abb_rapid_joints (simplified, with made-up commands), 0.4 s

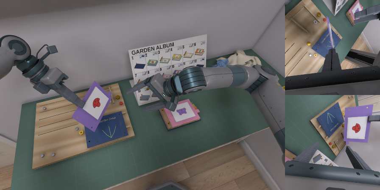R joints 76 30 -69 126 -117 74 -44, 563 38 972, 38 55 -74, 54 52 66, 104. L joints 118 47 -119 87 138 -83 173, 589 267 1020, -26 -41 -87, -54 -68 49, 1. Torso joints 630. Base. Camera 223 143 1522, 54 -19 -82, -32 -95 1
T_ROB_R: MoveAbsJ [76.2,30.1,-69.5,125.9,-117.3,73.7,-44.4], v10, fine, tool0;
T_ROB_R: g_MoveTo 103.8;
T_ROB_L: MoveAbsJ [117.6,47.1,-119.0,86.7,138.3,-83.3,172.6], v10, fine, tool0;
T_ROB_L: g_MoveTo 0.8;
Set_torso [630.3];
Set_base [0.0,0.0,0.0];

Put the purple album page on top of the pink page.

T_ROB_R: MoveAbsJ [75.2,22.6,-70.0,119.5,-122.2,63.3,-55.9], v300, fine, tool0;
T_ROB_L: MoveAbsJ [129.4,41.9,-140.2,91.1,156.5,-70.7,173.8], v300, fine, tool0;
T_ROB_L: g_MoveTo 0.0;
Set_torso [629.2];
